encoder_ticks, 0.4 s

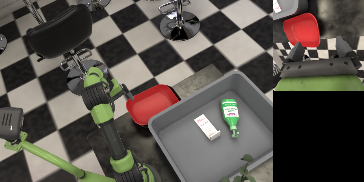R joints -36 40 95 -37 74 -18, 266 138 920, -7 -37 -93, -70 68 -22, 94. Camera -103 -172 1780, 44 26 -86, 28 -95 -15
1635,2502,3127,1622,2888,1845,94

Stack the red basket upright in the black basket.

done
